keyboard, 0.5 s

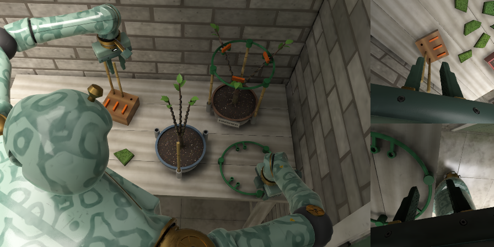R 279 1147 413, 0 100 -1, 26 -1 -97, 48. L -225 886 748, 0 100 -1, -87 0 -49, 29. Base. Camera 1218, 0 86 51, 100 0 0

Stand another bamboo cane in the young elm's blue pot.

L> a30 f19 w66 e7
